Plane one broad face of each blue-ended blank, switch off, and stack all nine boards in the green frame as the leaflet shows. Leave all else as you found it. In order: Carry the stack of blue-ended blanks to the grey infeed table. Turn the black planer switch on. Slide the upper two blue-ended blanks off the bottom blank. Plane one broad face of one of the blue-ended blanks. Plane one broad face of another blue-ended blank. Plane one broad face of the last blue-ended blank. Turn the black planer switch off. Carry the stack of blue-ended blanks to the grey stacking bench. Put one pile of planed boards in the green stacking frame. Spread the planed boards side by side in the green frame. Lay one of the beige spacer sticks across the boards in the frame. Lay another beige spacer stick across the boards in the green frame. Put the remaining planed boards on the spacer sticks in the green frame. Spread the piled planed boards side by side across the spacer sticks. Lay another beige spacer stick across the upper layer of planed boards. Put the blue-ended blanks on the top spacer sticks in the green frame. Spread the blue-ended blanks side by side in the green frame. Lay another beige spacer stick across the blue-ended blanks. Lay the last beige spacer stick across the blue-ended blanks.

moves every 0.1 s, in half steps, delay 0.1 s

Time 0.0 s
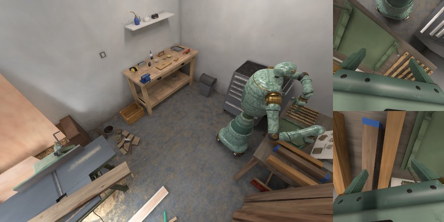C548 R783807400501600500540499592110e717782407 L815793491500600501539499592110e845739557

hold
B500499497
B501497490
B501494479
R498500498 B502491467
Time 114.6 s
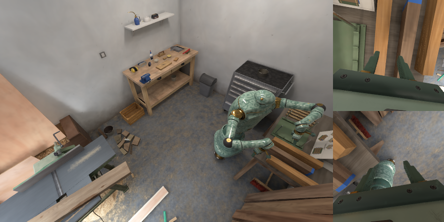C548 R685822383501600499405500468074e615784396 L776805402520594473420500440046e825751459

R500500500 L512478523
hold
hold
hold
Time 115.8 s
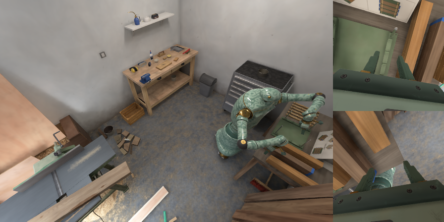C548 R725823391501600500413500450074e654784391 L811802431525594478433501426046e848749497

B491545573
B491541567
L496496500 B493536557
B495528545
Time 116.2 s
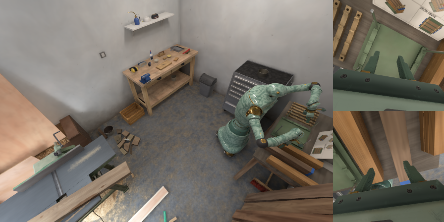C548 R759822406500600500424500435074e684783392 L837802461529594482447500415046e860749527

B497519530
B498509515
hold
hold
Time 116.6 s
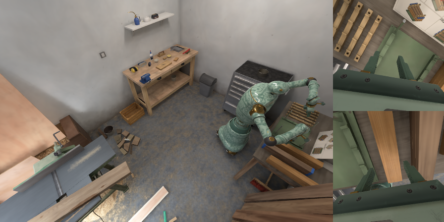C548 R772822414500600499429500430074e703783395 L845802474530594485453500412046e864749547

hold
hold
hold
hold
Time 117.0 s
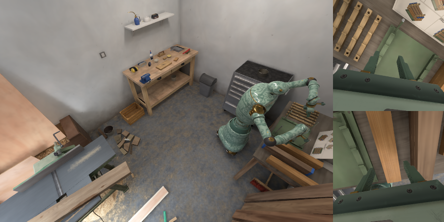C548 R772822413501600500429500430074e703783395 L845802474530594485453501412046e864749547

hold
hold
R507512491 L513500515500502500500
R516528479500502500500 L531504529500506500500
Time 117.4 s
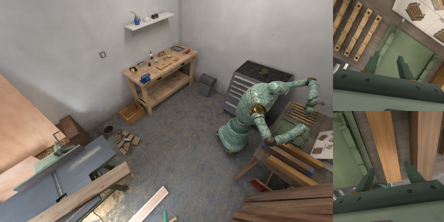C548 R772823413501600500428500430074e703784395 L846802475530594485453501412046e865750548

R533544461 L556508549498510500500
R550552446 L572514564498512498500
R559558437 L580524571500514498500
R559560437 L578534570500514498500
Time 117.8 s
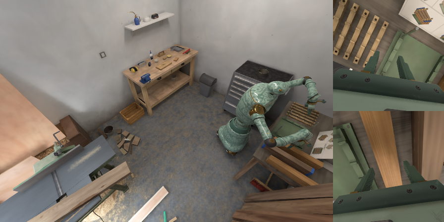C548 R780832404500600500428500431074e707790396 L858804485529594481446500416046e867756561

R548564448 L574546568500512498500
R535564463 L572554566500512498500
R522552478 L568558564500514498500
R513536487 L568560562500514498500
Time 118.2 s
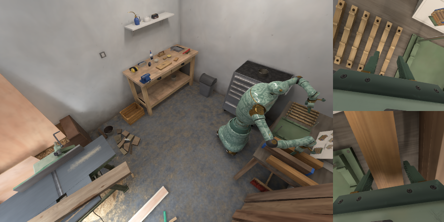C548 R789845394500600501428500431074e716799399 L873815499527594478438500421046e866769581

R505520494 L567562560500512498500
R502512498 L567562560498512498500
R502506500 L567562560498512498500
R500502500500500500460 L565558561500512498500
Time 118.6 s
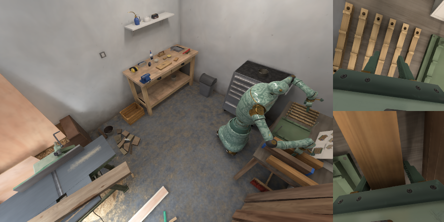C548 R790850393500600500428500431074e718802400 L889830513525593475431499428046e858776598

R500500500500500500460 L552546548500510498500
R498498500500500500460 L537532533500506498500
R500498500500500500490 L517516517
R500498500500500500490
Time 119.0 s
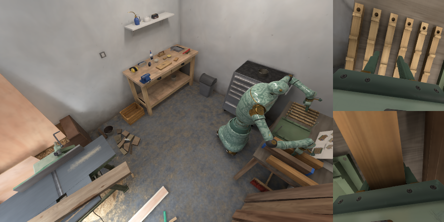C548 R790850393500600500428500431055e718802400 L898837520525593473427500431046e855777602

R500498500500500500490
hold
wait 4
R500496500
R498478502
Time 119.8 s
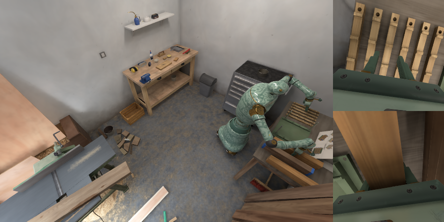C548 R790850393500600500428500431055e718802400 L898837520525593473427500431046e855777602

R496456504
R489418511
R482388520500502498500
R476376526498504498500
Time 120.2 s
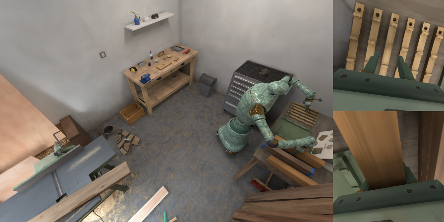C548 R789840394500600500428500431055e717798399 L898837520525593473427500431046e855778602

R473380532498506500500
R469388537500516500500
R468392543500524500500
R475402560500528500500
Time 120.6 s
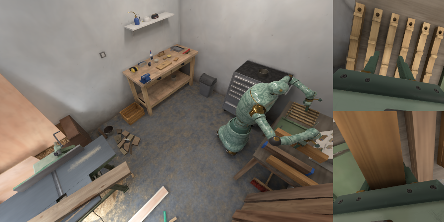C548 R783818401500600500421500438055e713782395 L898837520525593473427500431046e855777602

R486414571500528500500
R500440566500532500500
R509464553500534500500
R516480545500536500500
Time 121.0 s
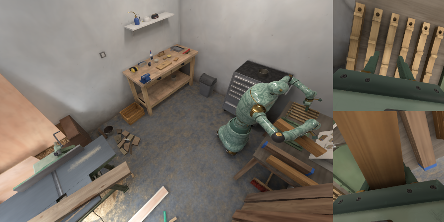C548 R781804414500600500409500458055e712767396 L898837520525593473427500431046e855777602

R520486546500536500500
R525488552500536500500
R529490558500536498500
R531492560500536498500e543484512
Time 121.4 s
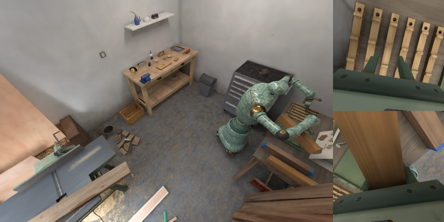C548 R785803424500600499401500485055e718761397 L898837520525593474427500431046e855777602

R531494562502536500500e550484516
R533496561502536500500e550478520
R533494561500536500500e550472524
R533492561500536500500e548472526
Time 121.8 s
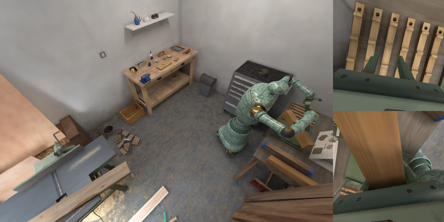C548 R792804436500600499401500514055e728758401 L898837520525593473427500431046e855778602

R531494562500536500500e549474528
R533494559500536498500e547470532
R533496559500536498500e547472534
R533492559502536498500e547474538
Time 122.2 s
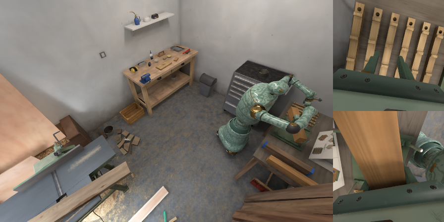C548 R800804450500600499410501544055e741751409 L898837520525593473427500431046e855777602

R531494562502536500500e546474540
R531494562500536500500e546474544
R531494558500534498500e542476545
R524492546500526498500e531482535
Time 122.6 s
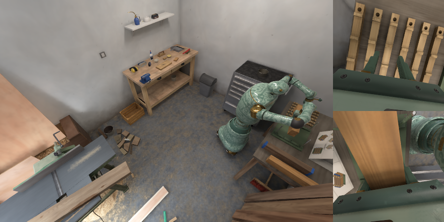C548 R806805461500600499424500565055e748747415 L898837520525593474427500431046e855777602

R517492531502518498500e520488524
R507492515e507488513
R501494506500502500500
hold
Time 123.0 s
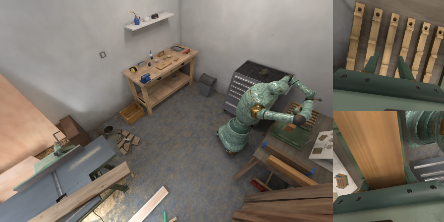C548 R809805466501600500431501573055e753744421 L898837520525593473427500431046e855777602

hold
hold
hold
R498508502502500498500
R498530502
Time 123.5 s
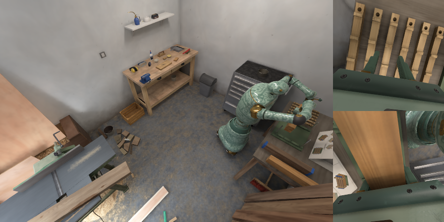C548 R810805467500600499432501573055e753744421 L898837520525593473427500431046e855777602

R496560502
R498582500
R496596500
R498596500
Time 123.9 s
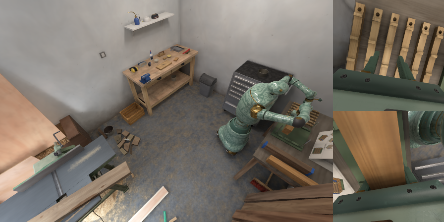C548 R810820467501600500432501573055e756755418 L898837520525593473427500431046e855777602

R496586502
R496570502
R496548502
R498530500
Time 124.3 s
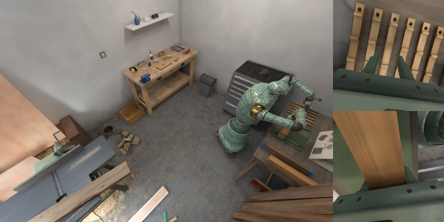C548 R810837467501600500432501573055e758764418 L898837520525593473427500431046e855777602

R498514500
R498504502
R498498502
hold
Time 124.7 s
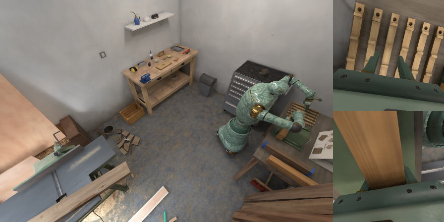C548 R810843467501600500432501573055e759768418 L898837520525593473427500431046e855777602

hold
hold
R500498500500500500510
R500498500500500500504
hold
